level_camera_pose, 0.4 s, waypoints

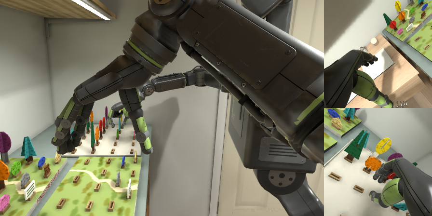R -199 345 1046, -14 99 -3, -99 -14 -3, 27, tips 15 26 124, 24 67 125, 6 67 125, -10 41 66, -21 39 60. L -78 141 335, 0 100 0, 99 0 -13, 96, tips 15 12 123, 21 -106 124, 4 -106 125, -13 -107 122, -28 -104 102. Base. Camera 1282, 1 24 97, 100 -2 0
R450586511486599497401486497027t500500500i500500500m500500500r500500500l500500500 L480535334500600500599500487096t500500500i500500500m500500500r500500500l500500500 B500500500

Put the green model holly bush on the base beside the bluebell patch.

R446590527487599498401487496026m500501500r500500499
